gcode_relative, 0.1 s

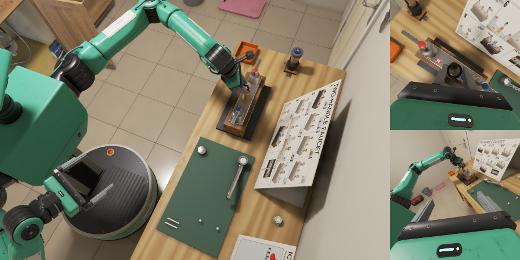R 389 -53 1180, 27 90 -35, 91 -36 -23, 110. L 648 508 975, 45 20 -87, 41 -91 0, 38. Base. Camera 798 -145 1937, -24 38 -90, 91 40 -7

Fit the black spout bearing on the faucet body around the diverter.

T2 G91 G1 X3.0 Y1.7 Z-4.4 A0.0 B0.0 C0.0 S28.4
